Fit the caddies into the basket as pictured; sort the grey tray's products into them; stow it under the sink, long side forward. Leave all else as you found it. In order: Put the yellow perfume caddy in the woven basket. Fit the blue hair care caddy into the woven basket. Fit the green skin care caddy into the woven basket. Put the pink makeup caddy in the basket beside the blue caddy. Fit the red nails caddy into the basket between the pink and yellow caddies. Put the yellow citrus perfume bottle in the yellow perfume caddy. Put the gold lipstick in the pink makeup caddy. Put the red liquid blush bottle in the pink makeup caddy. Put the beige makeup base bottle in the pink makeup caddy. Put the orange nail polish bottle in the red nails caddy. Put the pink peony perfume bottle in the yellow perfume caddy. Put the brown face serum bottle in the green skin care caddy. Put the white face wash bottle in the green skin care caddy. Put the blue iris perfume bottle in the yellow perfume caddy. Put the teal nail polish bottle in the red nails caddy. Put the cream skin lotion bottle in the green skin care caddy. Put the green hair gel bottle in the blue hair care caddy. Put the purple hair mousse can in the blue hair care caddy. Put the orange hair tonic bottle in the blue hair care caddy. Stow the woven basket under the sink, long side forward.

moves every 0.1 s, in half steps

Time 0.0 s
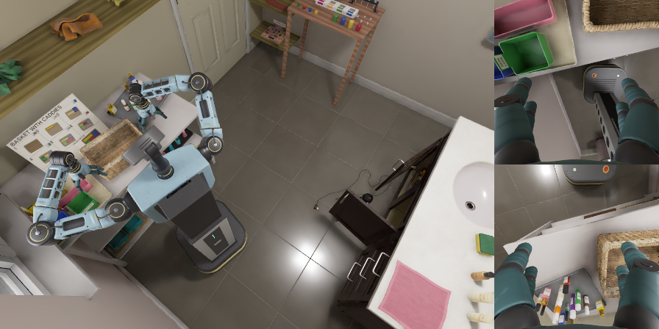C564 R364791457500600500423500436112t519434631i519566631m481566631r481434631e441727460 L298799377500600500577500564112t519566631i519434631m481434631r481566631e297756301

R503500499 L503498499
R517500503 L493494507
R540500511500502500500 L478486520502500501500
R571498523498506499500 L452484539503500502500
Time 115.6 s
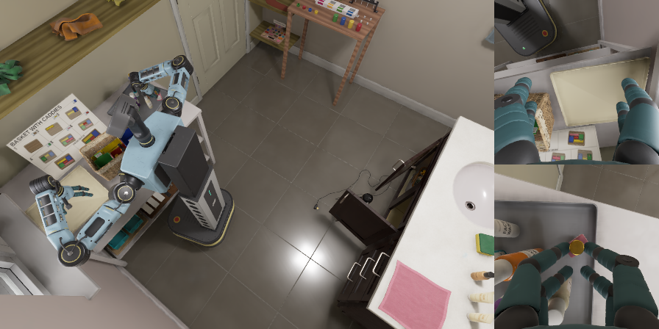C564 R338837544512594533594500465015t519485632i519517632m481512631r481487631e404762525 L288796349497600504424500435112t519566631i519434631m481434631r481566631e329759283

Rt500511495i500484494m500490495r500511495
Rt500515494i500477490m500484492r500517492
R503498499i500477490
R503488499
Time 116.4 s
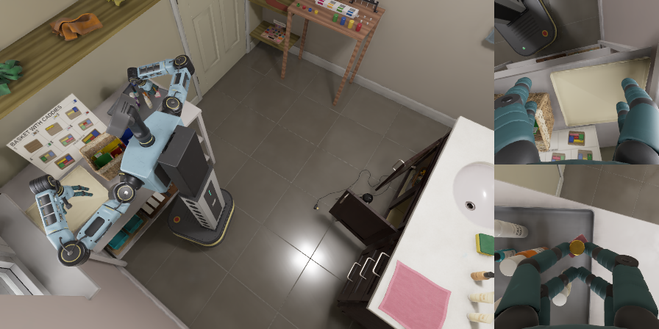C564 R338826544511594532594501466012t519487631i519515631m481506628r481495628e407762524 L288796349497600504424500435112t519566631i519434631m481434631r481566631e329759283

R496380488501496498500
R488378474501492498500
R480382457501490498500
R469398436499490497500
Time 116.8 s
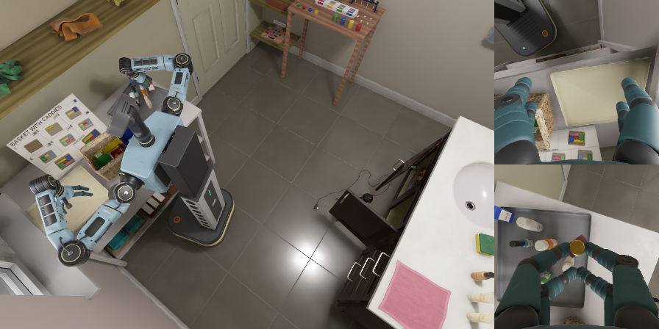C564 R335805539510594533595501470012t519487631i519515631m481506628r481495628e406759524 L288796349497600504424500435112t519566631i519434631m481434631r481566631e329759283

R460414416498488499500
R452438400500488500500
R446460389500486500500e427456492
R444480385500484500500e425456489
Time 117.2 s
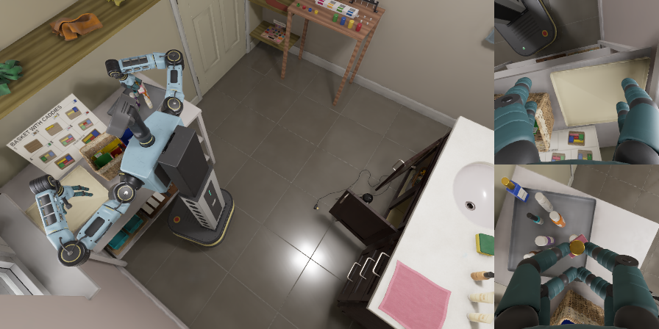C564 R326795522507594534597500478012t519487631i519515631m481506628r481495628e397753524 L288796349497600504424500435112t519566631i519434631m481434631r481566631e329759283

R443492383498484499500
R443496383498484499500
R442498382498484499500
R442500382499482502500
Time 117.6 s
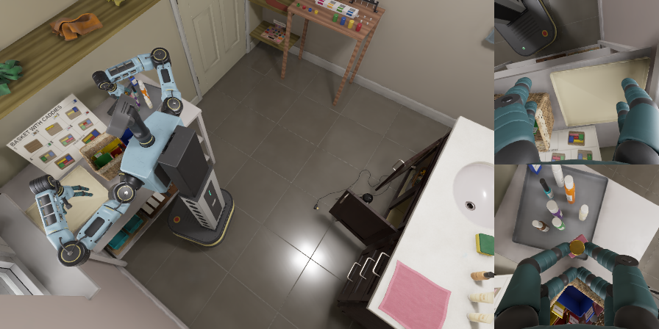C564 R315794501505594535599500487012t519487631i519515631m481506628r481495628e381746520 L288796349497600504424500435112t519566631i519434631m481434631r481566631e329759283

R443502380499482502500e407470457
R444502381499482502500e408472448
R444500381497482501500
R443500383497484501500
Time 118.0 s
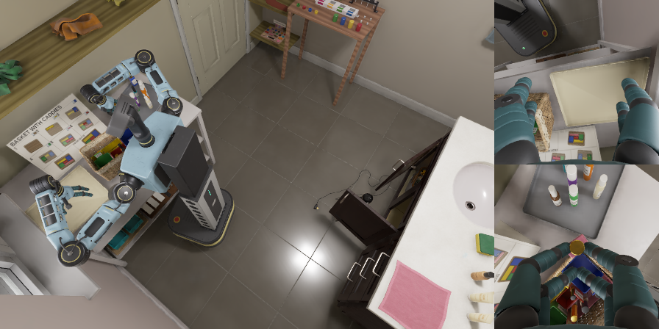C564 R305794481501594535600500498012t519487631i519515631m481506628r481495628e365741512 L288796349497600504424500435112t519566631i519434631m481434631r481566631e329759283

R442500382497484501500
R442502382499484502500
R443506383499484502500
R447522387499486502500
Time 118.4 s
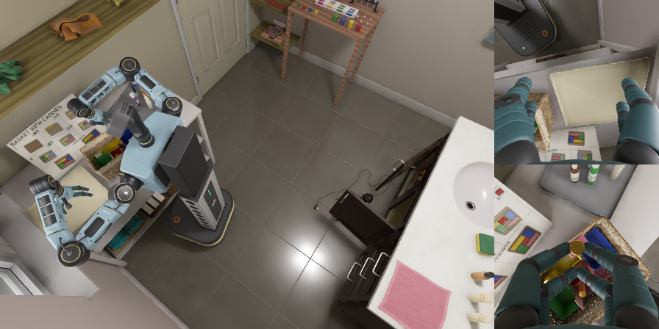C564 R294795460498594535600499508012t519487631i519515631m481506628r481495628e350739498 L288796349497600504424500435112t519566631i519434631m481434631r481566631e329759283

R453546398499486502500
R465578424499488502500
R479600454499488502500
R492598479e478538482
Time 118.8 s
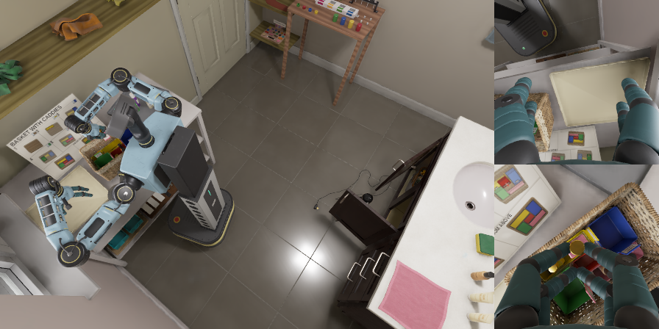C564 R288808447496594535599499515012t519487631i519515631m481506628r481495628e340745487 L288796348497600504424500435112t519566631i519434631m481434631r481566631e329759283

R500582493499494502500
R504550498499496502500
hold
hold
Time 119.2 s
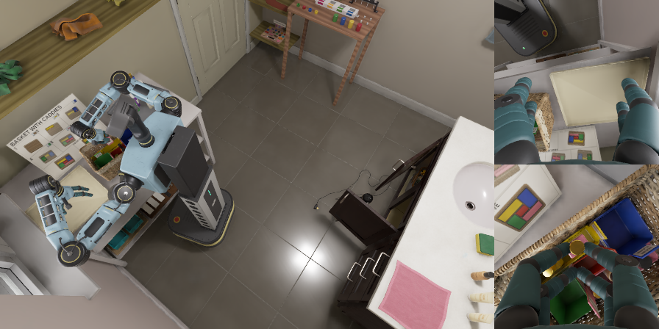C564 R287817447494594535599500517012t519487631i519515631m481506628r481495628e338749486 L288796349497600504424500435112t519566631i519434631m481434631r481566631e329759283

hold
hold
R502520501497500501500
R502542501
R502568501
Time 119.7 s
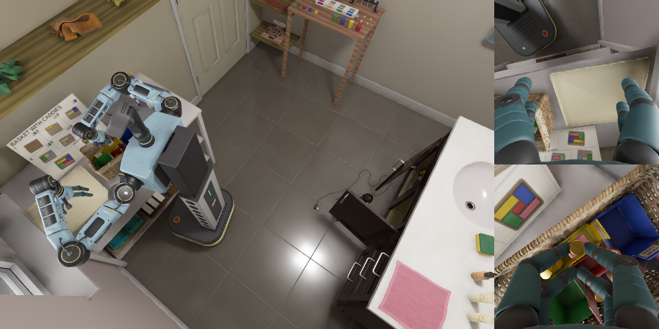C564 R287822447494594533599500517012t519487631i519515631m481506628r481495628e338750486 L288796349497600504424500435112t519566631i519434631m481434631r481566631e329759283

R502578501
R502572501
R502556501t500510496i500483493m500492496r500508496
R503532502t500504499i500494498m500497499r500503499
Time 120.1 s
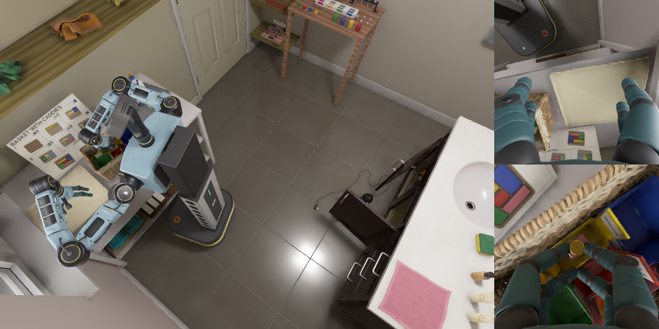C564 R287834447494594534599500517013t519486631i519515631m481506628r481495628e336757485 L288796349497600504424500435112t519566631i519434631m481434631r481566631e329759283

Rt500499500i500501500m500501500r500499500
Rt500497500i500503500m500503500r500497500
R502500501t500495500i500505500m500505500r500495500
R502500501t500494499i500506499m500509501r500490501
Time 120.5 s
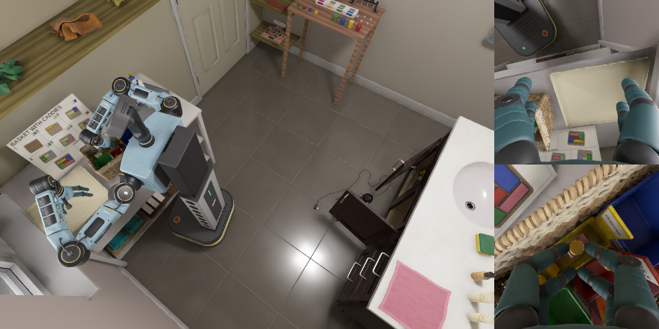C564 R287835447494594533599500517021t519482631i519519632m481510628r481491628e336758485 L288796348497600504424500435112t519566631i519434631m481434631r481566631e329759283

Ri500503499m500509502r500490502
Rt500498500m500508502r500491502
Ri500499500m500505502
Rm500503501
Rm500502501r500498501
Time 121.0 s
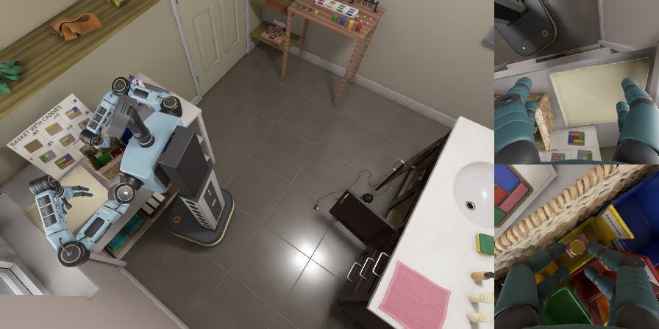C564 R287835447494594533599500517025t519479631i519521631m481520631r481480631e336758485 L288796349497600504424500435112t519566631i519434631m481434631r481566631e329759283

hold
hold
R502474501
R502444501500502500500t500497500i500504500m500504500r500496500
R502408501497508501500
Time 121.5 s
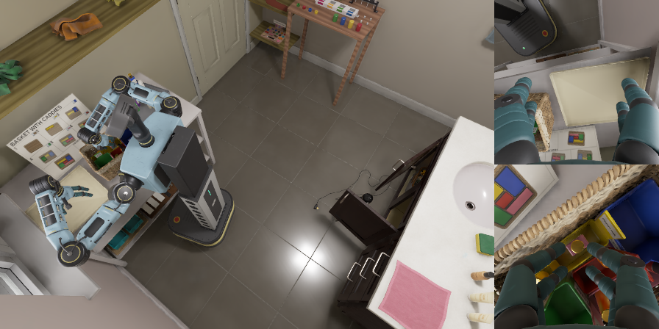C564 R287829447494594533599500516028t519478631i519522631m481522631r481478631e337756485 L288796349497600504424500435112t519566631i519434631m481434631r481566631e329759283

R503386507496518500500t500497500m500504500
R502388532491532499500
R499404566489542498500
R498440602487550499500
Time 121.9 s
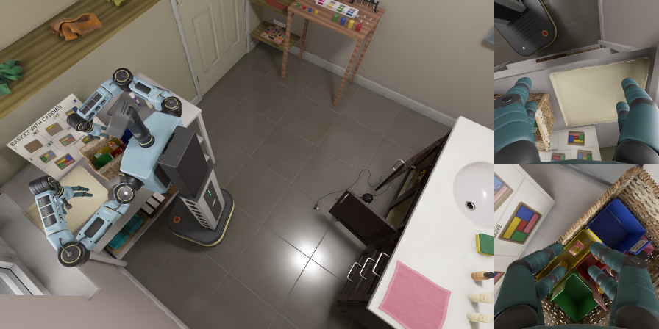C564 R287811454500596529600501497033t519476631i519525631m481524631r481476631e340748490 L288796348497600504424500435112t519566631i519434631m481434631r481566631e329759283

R498470626486556500500
R498492635486560503500
R499498638486564503500
R499500638487566506500e547508553
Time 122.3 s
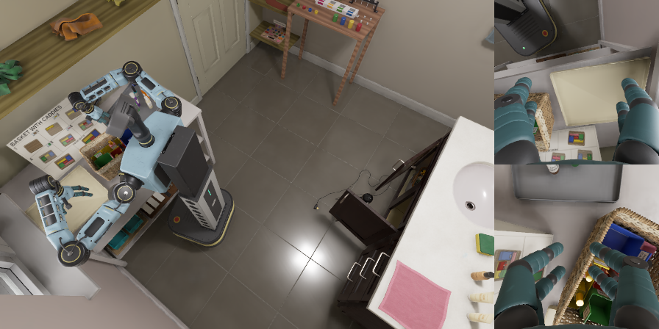C564 R286809477508598518592500460033t519476631i519525631m481525631r481476631e349749502 L288796349497600504424500435112t519566631i519434631m481434631r481566631e329759283

R501498639486566508500
R501498639488566509500
R500500641489566510500
R499502638491562511500
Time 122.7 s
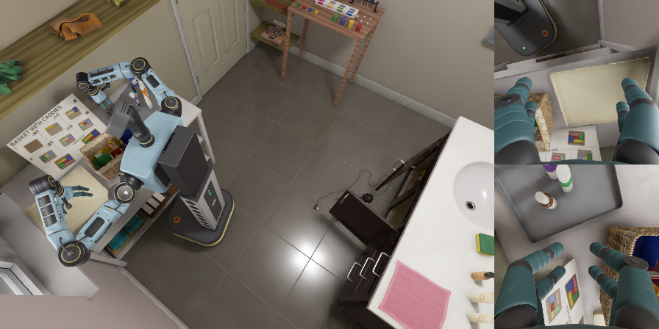C564 R286809502508600506568499427033t519476631i519525631m481525631r481476631e357751510 L288796349497600504424500435112t519566631i519434631m481434631r481566631e329759283

R498506635493558512500
R500528625494552513500
R501552609495546511500
R501568574499536509500
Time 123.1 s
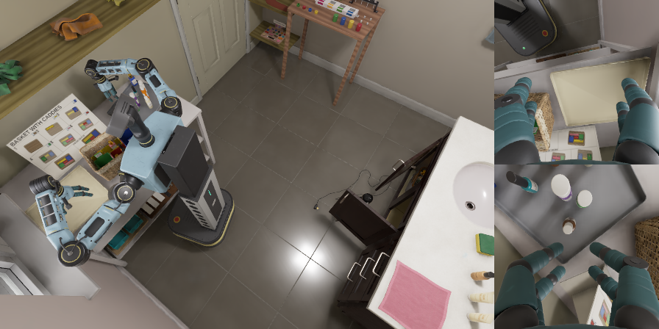C564 R286815523502600499541499409033t519476631i519525631m481525631r481476631e361755513 L288796349497600504424500435112t519566631i519434631m481434631r481566631e329759283

R501568540500524507500
R500548514502514504500
hold
hold
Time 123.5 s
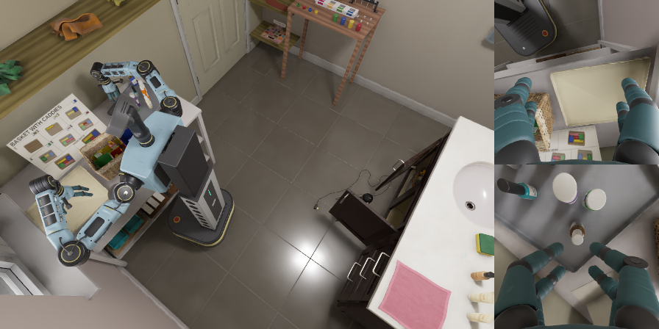C564 R285822527500600500533500406033t519476631i519525631m481525631r481476631e361759514 L288796349497600504424500435112t519566631i519434631m481434631r481566631e329759283

hold
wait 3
R502498497
hold
R502498497
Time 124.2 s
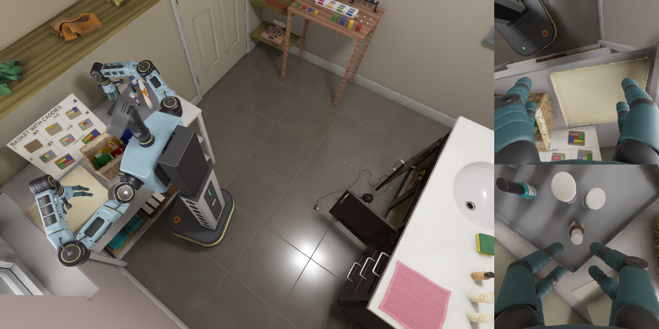C564 R285822526500600500534500406033t519476631i519525631m481525631r481476631e361759514 L288796349497600504424500435112t519566631i519434631m481434631r481566631e329759283

hold
hold
R503520499
R503538499498498499500
R502552501
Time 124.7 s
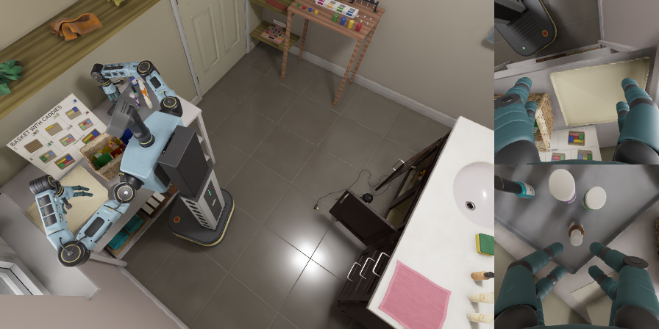C564 R285825526500600500534500406033t519476631i519525631m481525631r481476631e361760514 L288796349497600504424500435112t519566631i519434631m481434631r481566631e329759283

R502550501t500506500i500494500m500494500r500506500
R503536499t500512500i500488500m500488500r500512500
Rt500512500i500488500m500488500r500512500
R503504499t500503499i500496499m500496499r500504499
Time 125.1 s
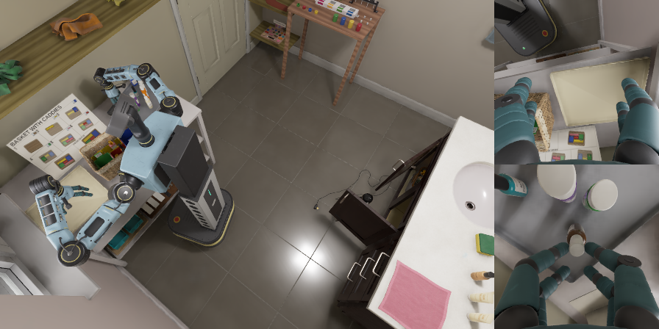C564 R285832526500600499534499406016t519485631i519517631m481516631r481485631e360763513 L288796349497600504424500435112t519566631i519434631m481434631r481566631e329759283

Rt500505497i500491496m500492496r500508496
Rt500510495i500483492m500486493r500514493
Rt500512495i500481492m500484493r500516493
Rt500512495
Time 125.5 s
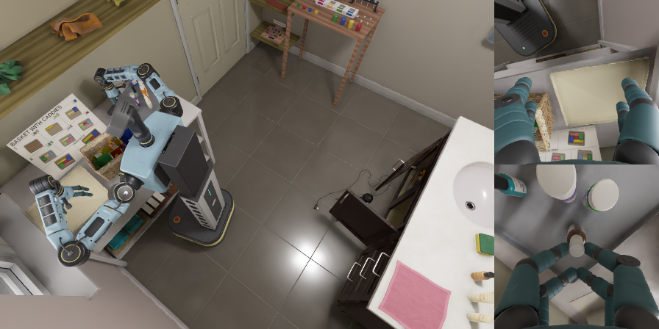C564 R285833526500600499534499406013t519485630i519515630m481506627r481494627e360764513 L288796349497600504424500435112t519566631i519434631m481434631r481566631e329759283

R503496499t500510497i500485494m500494498r500506498
R503484499t500506498i500491497m500499500r500501500
R503468499t500505499i500492498m500501501r500499501
R503438499
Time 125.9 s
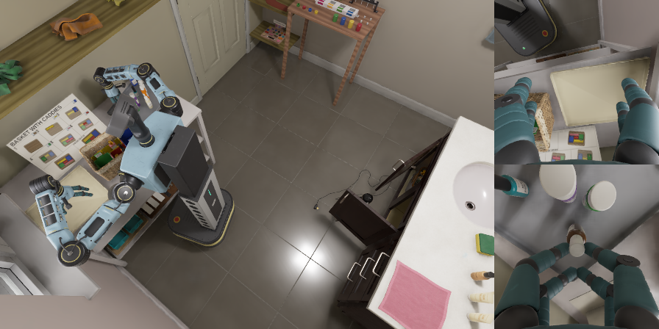C564 R285830526500600500534499406014t519485630i519516631m481507628r481493628e360763513 L288796349497600504424500435112t519566631i519434631m481434631r481566631e329759283

R504410498
R506386490500504500500t500506498i500489496m500498499r500502499
R511374479500506500500t500508497i500487495m500496498r500504498e512444500
R518376459500508500500t500509497i500485494m500494497r500506497
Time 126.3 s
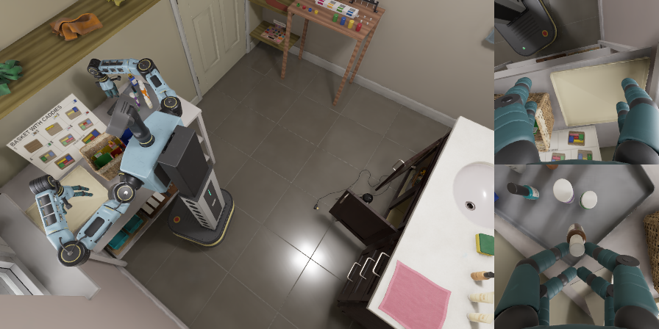C564 R286812525500600500533500405014t519485631i519515631m481507628r481493628e362755514 L288796349497600504424500435112t519566631i519434631m481434631r481566631e329759283

R528386440500510500500t500510496i500484493m500493496r500507496
R538406415500512500500t500511496i500482492m500491496r500509496
R546426399498514499500t500512495i500481491r500509495
R550448385498516499500m500491496r500509496
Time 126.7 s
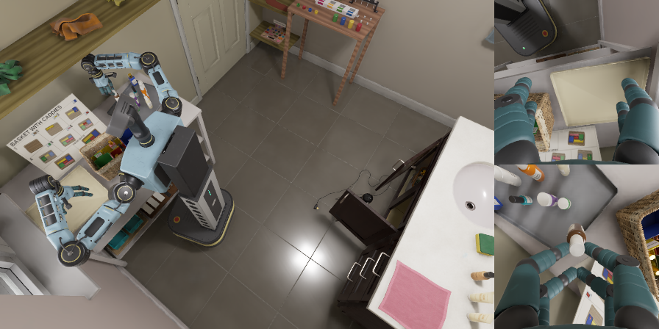C564 R291795512499600500526501403013t519486631i519515631m481506627r481494627e368747516 L288796349497600504424500435112t519566631i519434631m481434631r481566631e329759283

R548466377498516499500
R547480371499516497500
R542490368498518499500
R535498364497518498500e480478483
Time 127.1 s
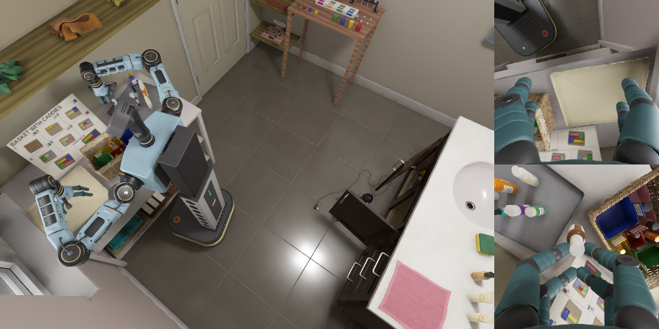C564 R299790489499600501516501401013t519486630i519515631m481506628r481494628e371745516 L288796349497600504424500435112t519566631i519434631m481434631r481566631e329759283

R526500363497518498500
R515500361497518498500
R505500362498518499500
R491500363498518499500
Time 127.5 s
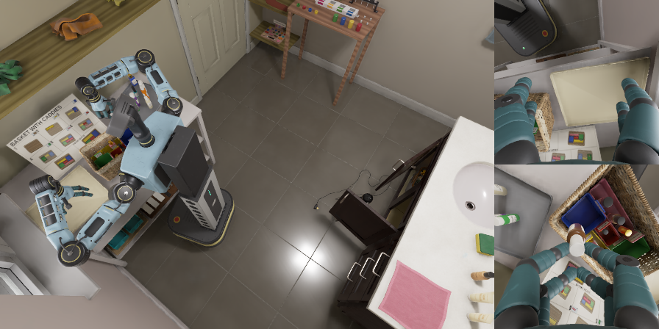C564 R302790465500600501505501400013t519486630i519515631m481506628r481494628e363740511 L288796349497600504424500435112t519566631i519434631m481434631r481566631e329759283

R479500363497518501500
R465502366497518501500
R457502368497518501500
R448504371497516501500
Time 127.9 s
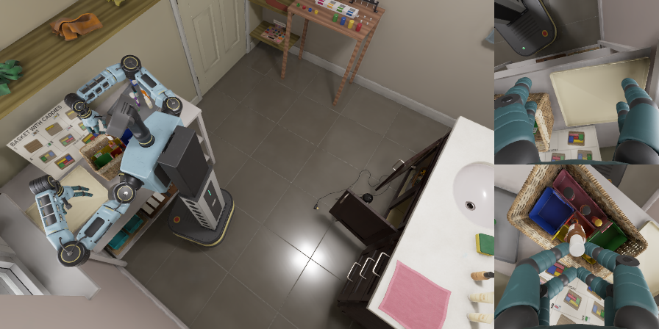C564 R296790442500600501494501400013t519486630i519515631m481506628r481494628e350737497 L288796349497600504424500435112t519566631i519434631m481434631r481566631e329759283

R445510379497514501500
R453544405497514501500
R467578435499512502500
R482592468498510503500
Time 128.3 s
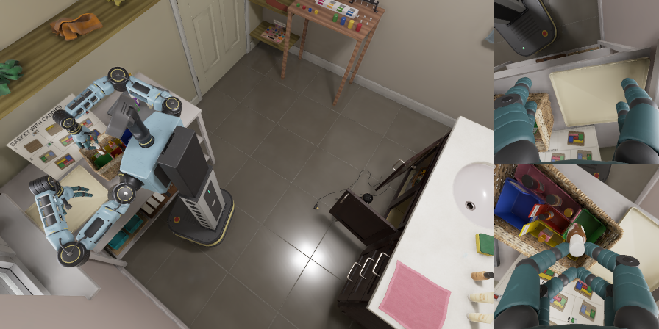C564 R288796424501600501485501401013t519486630i519515631m481506628r481494628e339739481 L288796348497600504424500435112t519566631i519434631m481434631r481566631e329759283

R496584488
R501554498
hold
hold
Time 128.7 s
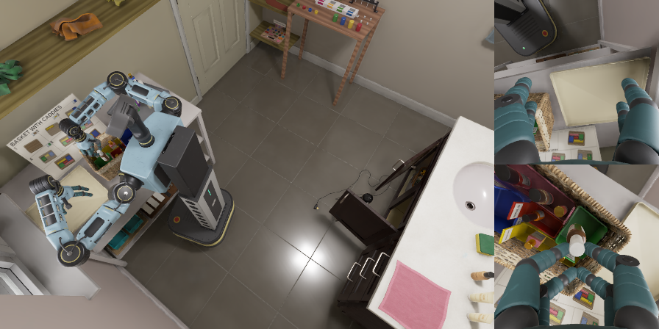C564 R286808422500600500483500401013t519486630i519515631m481506628r481494628e337744480 L288796349497600504424500435112t519566631i519434631m481434631r481566631e329759283

R503500499t500507498i500487495m500497499r500503499
Rt500504499i500492497m500502501r500499501
Rr500499500
Rt500505498
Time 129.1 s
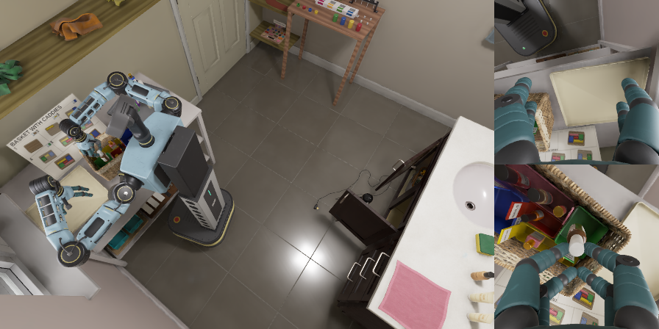C564 R286808422499600500483500401014t519485631i519515631m481508629r481493628e337744480 L288796348497600504424500435112t519566631i519434631m481434631r481566631e329759283

R503498502
hold
R502498504
hold
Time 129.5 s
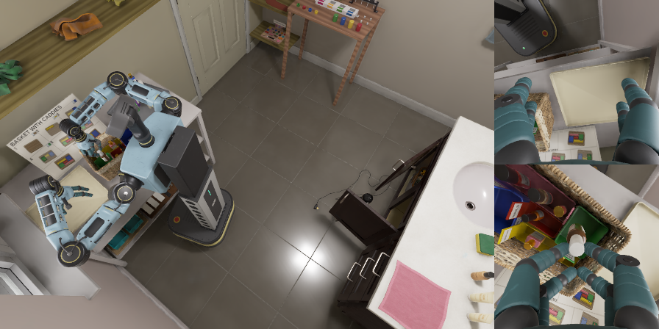C564 R286808422499600500483500401014t519485631i519515631m481508629r481493628e337744480 L288796348497600504424500435112t519566631i519434631m481434631r481566631e329759283

hold
hold
R504514500501502498500
R506534501
R504560500
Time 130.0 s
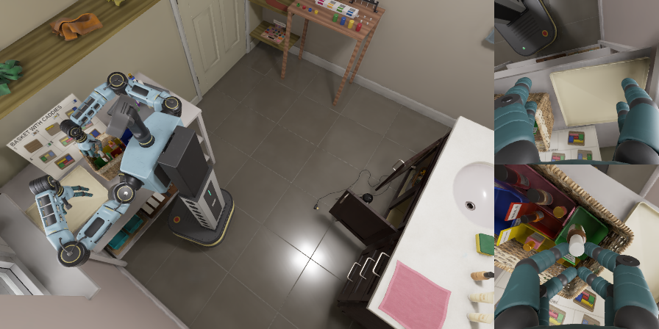C564 R287810422500600500482500402014t519485631i519515631m481508629r481493628e337745480 L288796348497600504424500435112t519566631i519434631m481434631r481566631e329759283

R503578502
R503584502t500506498i500491497m500498499r500501500
R503578502t500507498i500489496m500496499r500503499
R504562500t500509497i500487495m500495498r500505498
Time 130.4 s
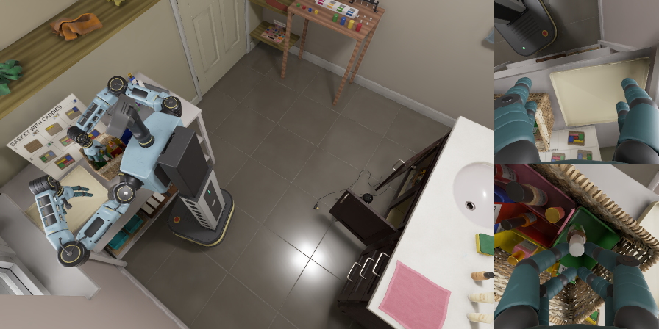C564 R287825423501600500482500402014t519485631i519515631m481507628r481493628e335752479 L288796349497600504424500435112t519566631i519434631m481434631r481566631e329759283

R503544499t500507498i500489496r500504498
R503524502t500502500i500496499m500499500r500501500
Rt500498500i500501500m500502500r500498500
Rt500497500i500503500m500504500r500496500
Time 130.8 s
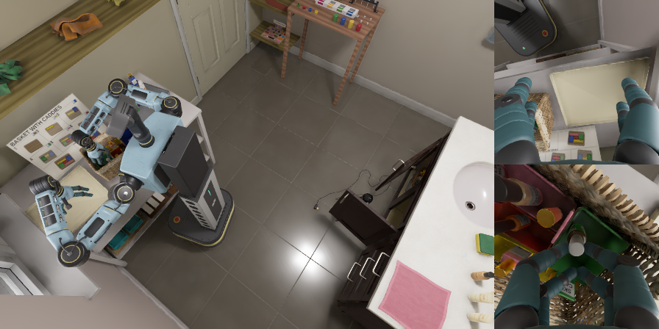C564 R287831423500600500482500402016t519484631i519516631m481507629r481493628e334754479 L288796348497600504424500435112t519566631i519434631m481434631r481566631e329759283

R502500501t500495499i500505499m500506500r500494500
Ri500504500
Rt500498500m500506501r500495501
Rm500506502r500494502
